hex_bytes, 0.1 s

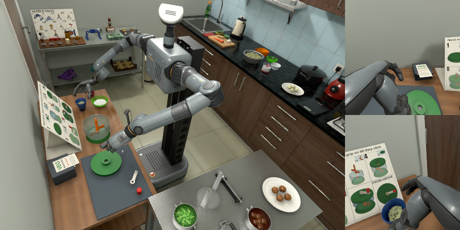R -529 988 1239, -11 65 -75, -99 -2 13, 86, tips 16 -5 124, 28 98 125, 6 98 125, -13 40 67. L -210 865 712, -38 88 30, 62 0 78, 21, tips 17 -20 107, 26 -72 109, 6 -44 75, -13 -40 66. Base. Camera 1892, 8 66 75, 99 -12 0

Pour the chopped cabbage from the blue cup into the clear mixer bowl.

7DC7F785680980480A19F800800800800800800800800800800800800800800800800800800C7D800800800800800800800800800800800800800800800
